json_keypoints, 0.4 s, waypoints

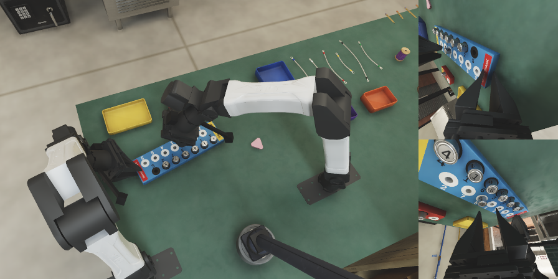R 348 57 57, 21 44 -87, -90 43 0, 31. L 326 213 22, 6 -67 -74, -8 74 -67, 19. Camera -16 202 870, 37 -24 -90, -44 -90 6
{"right": {"points": [322.5, 4.2, 162.0, 370.8, 46.4, 57.4, 325.1, 68.4, 57.5]}, "left": {"points": [319.0, 294.0, 111.0, 324.9, 227.8, 9.2, 327.9, 199.1, 35.5]}}

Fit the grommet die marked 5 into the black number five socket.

{"right": {"points": [328.0, -8.9, 153.1, 376.1, 33.2, 48.4, 330.4, 55.3, 48.6]}, "left": {"points": [319.0, 294.0, 110.9, 324.9, 227.5, 9.3, 327.8, 199.5, 35.0]}}
